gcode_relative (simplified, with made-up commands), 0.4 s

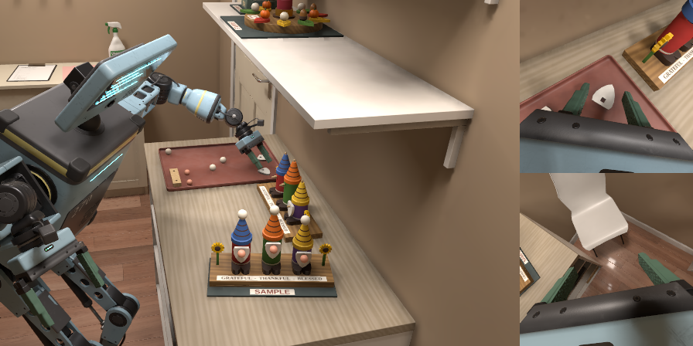R 367 -471 267, 55 -14 -82, -25 -97 0, 110. L 475 603 45, 67 -22 -71, -30 -95 0, 60. Base. Camera 840 -1062 920, -20 86 -48, 97 25 5

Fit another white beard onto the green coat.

T2 G91 G1 X0.1 Y0.4 Z-21.2
